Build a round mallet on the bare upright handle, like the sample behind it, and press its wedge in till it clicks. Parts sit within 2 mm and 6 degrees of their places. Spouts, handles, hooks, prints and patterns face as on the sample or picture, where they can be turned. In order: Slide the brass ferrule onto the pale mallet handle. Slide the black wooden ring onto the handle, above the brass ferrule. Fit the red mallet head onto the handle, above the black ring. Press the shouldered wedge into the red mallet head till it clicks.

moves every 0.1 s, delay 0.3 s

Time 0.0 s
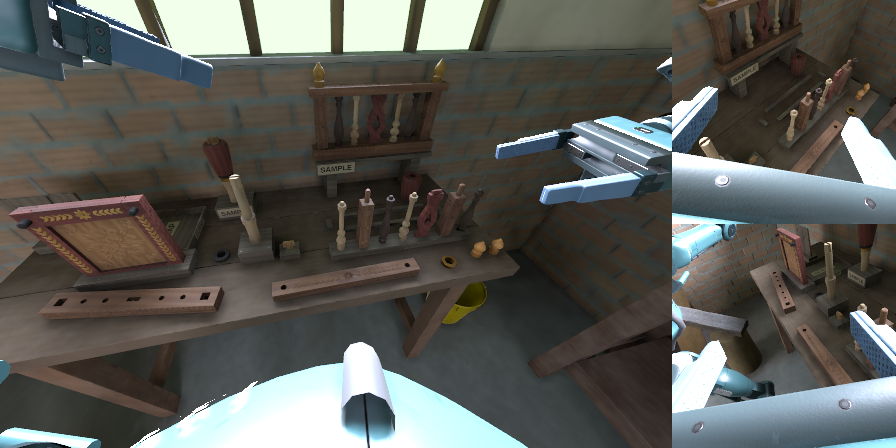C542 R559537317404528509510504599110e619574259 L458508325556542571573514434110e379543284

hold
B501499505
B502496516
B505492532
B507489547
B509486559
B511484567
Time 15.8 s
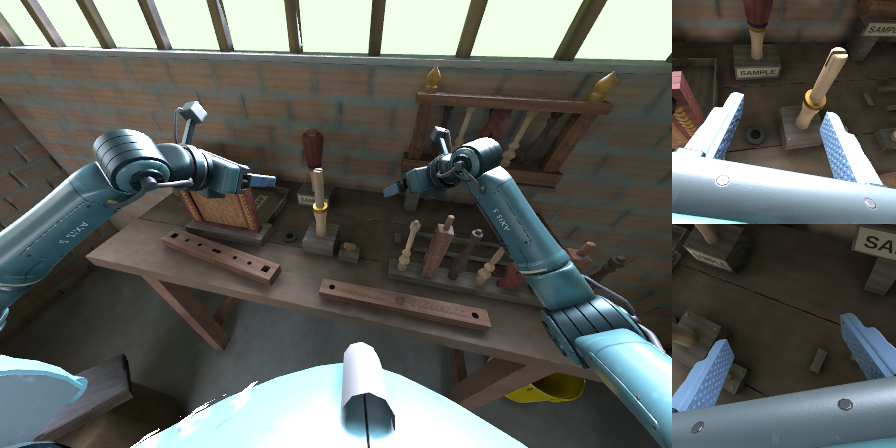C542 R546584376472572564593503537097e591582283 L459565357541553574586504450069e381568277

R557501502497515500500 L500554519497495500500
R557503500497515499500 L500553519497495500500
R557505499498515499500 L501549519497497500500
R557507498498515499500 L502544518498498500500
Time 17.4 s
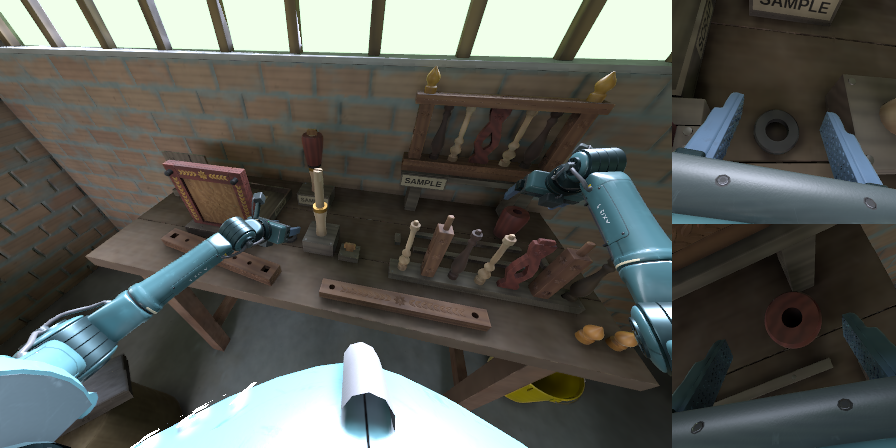C542 R636597379524580555591501459097e608571277 L462622381532559574592500460069e400591279

hold
hold
L501507501
L501514502
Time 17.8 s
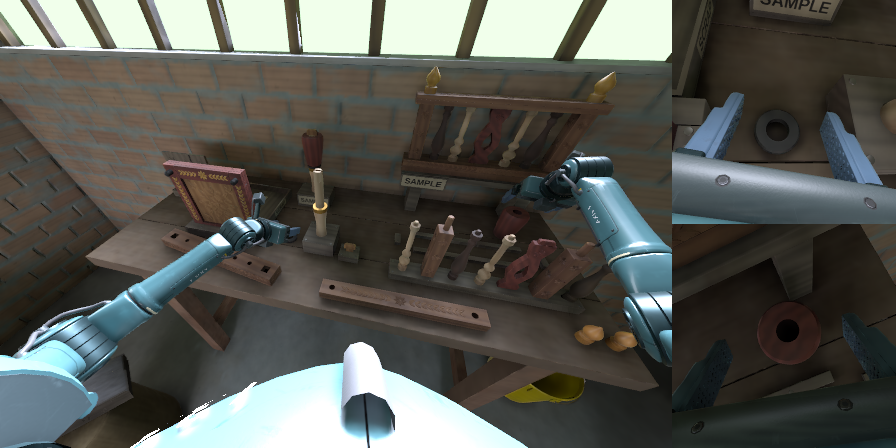C542 R638601382525580555591500459097e607569279 L462622380532559574592500460069e400591279

L501519502
L501519502
L502516502499500499500
L502511502
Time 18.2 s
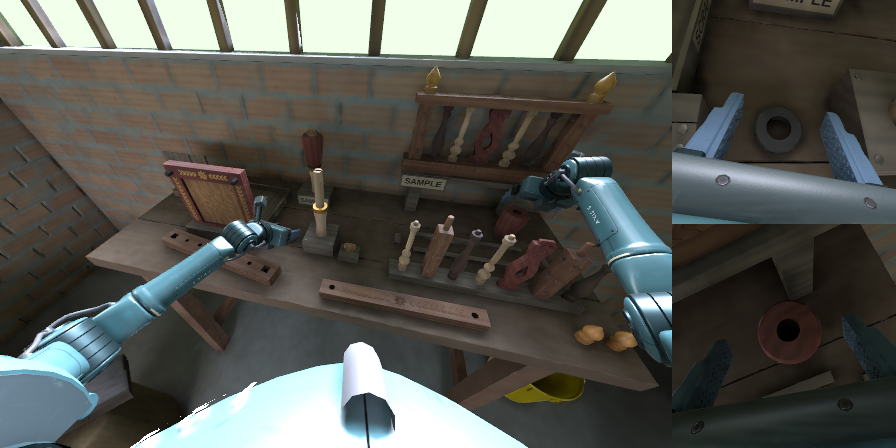C542 R638601382525580555591500459097e607569279 L462626381532559574592500460069e401592279

L501505501500500500500
hold
L500500500
L500500500500500500460
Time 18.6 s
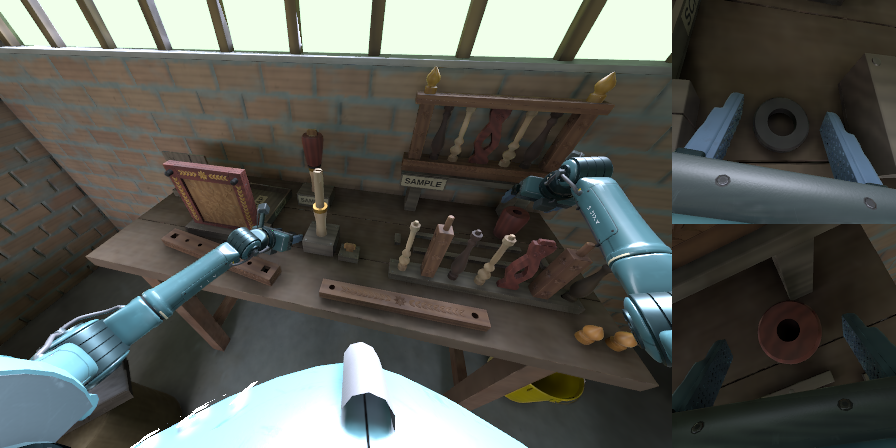C542 R638601382525580555591500459097e607569279 L463632382532559574592499460069e404594279

L500500500500500500460
L500500500500500500460
L499500500500500500460
L500500500500500500460
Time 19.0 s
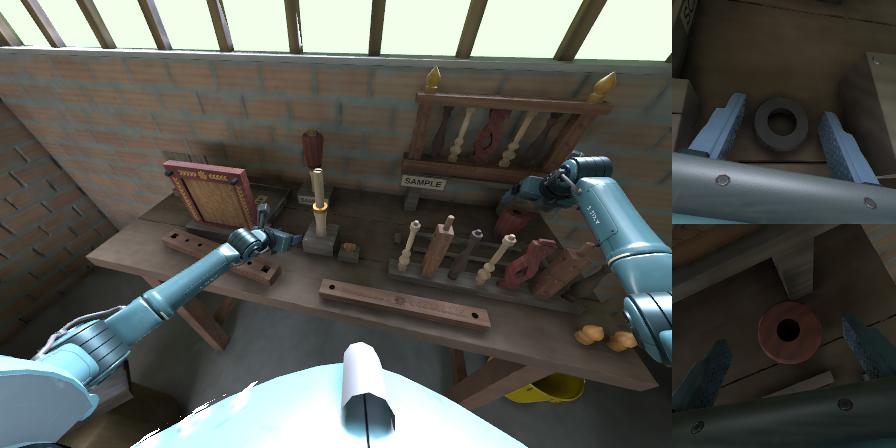C542 R638601382525580555591500459097e607569279 L463632382532559574592499460061e404594279

L500500500500500500490
L500500500500500500490
L500500500500500500490
hold
hold
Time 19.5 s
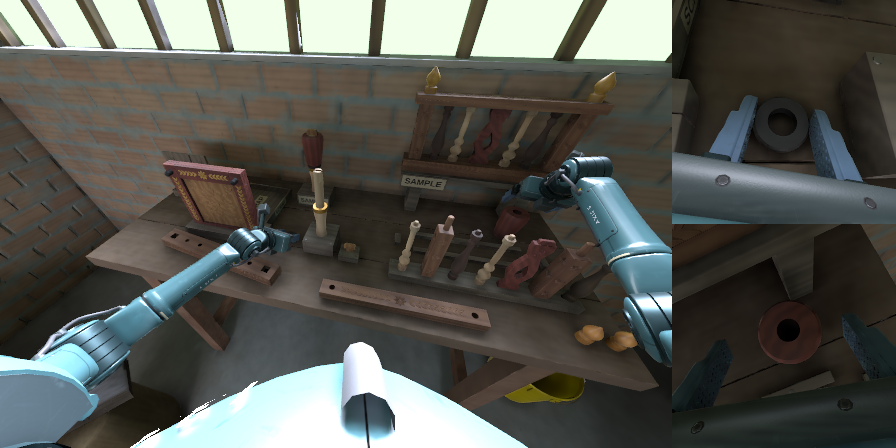C542 R638601382525580555591500459097e607569279 L463632382532559574592499460047e404594279

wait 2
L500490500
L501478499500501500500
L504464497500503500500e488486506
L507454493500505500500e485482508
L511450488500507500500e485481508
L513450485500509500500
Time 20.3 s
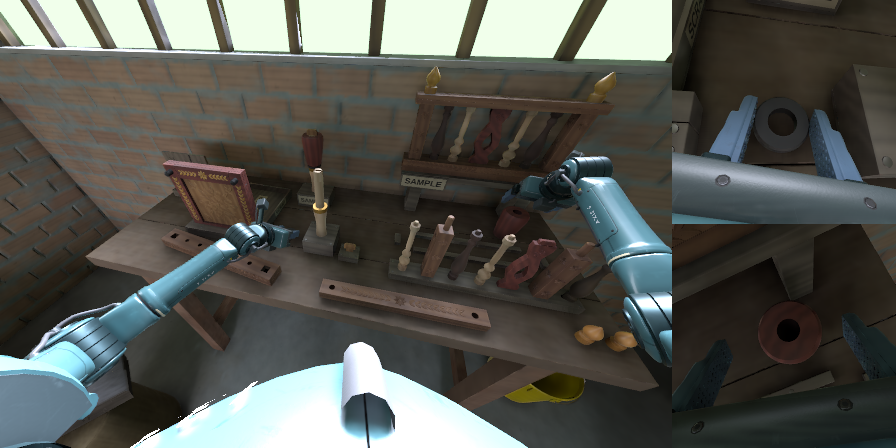C542 R638601382525580555591500459097e607569279 L463623381534559573591499459047e401591280

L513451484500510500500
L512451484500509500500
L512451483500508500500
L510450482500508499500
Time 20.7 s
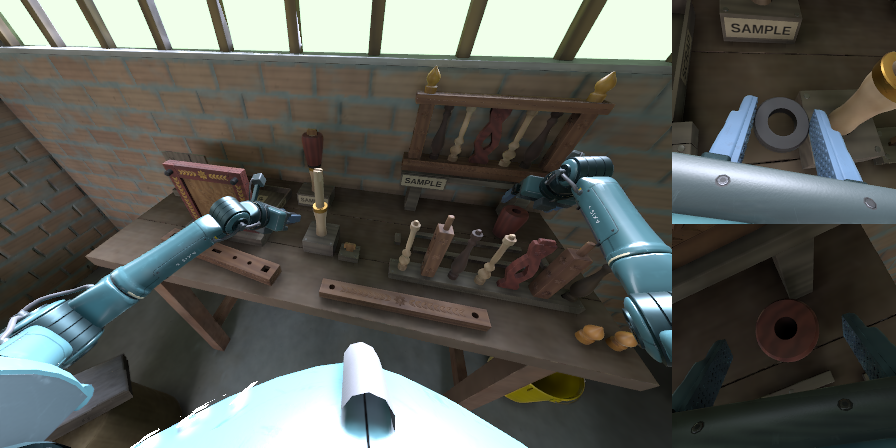C542 R638601382525580555591500459097e607569279 L467604376541559569586499450047e396585282

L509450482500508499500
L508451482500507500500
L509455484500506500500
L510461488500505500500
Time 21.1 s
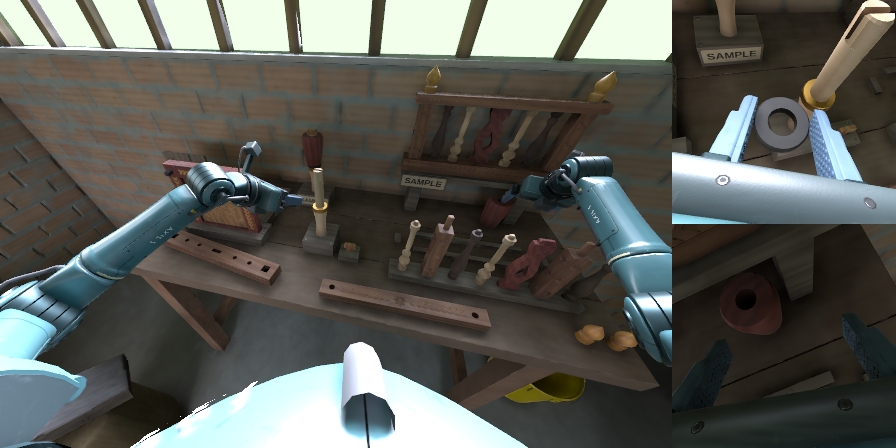C542 R638601382525580555591500459097e607569279 L472581368550559563579499438047e392575286

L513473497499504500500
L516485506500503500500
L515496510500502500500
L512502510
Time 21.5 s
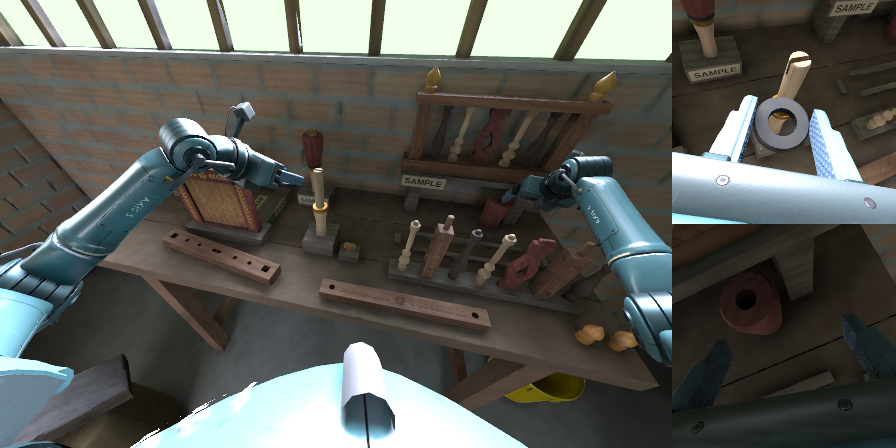C542 R638601382525580555591500459097e607569279 L477564363555559559574499433047e394569292

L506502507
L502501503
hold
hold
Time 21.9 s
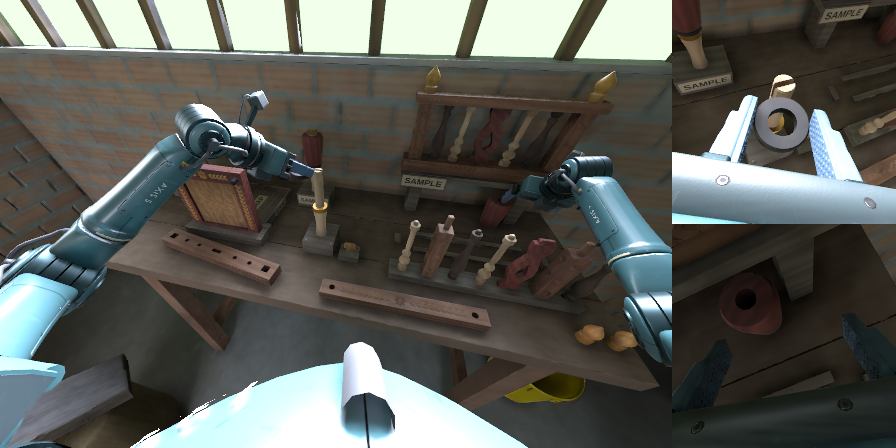C542 R638601382525580555591500459097e607569279 L482563367556559558573499431047e399569296

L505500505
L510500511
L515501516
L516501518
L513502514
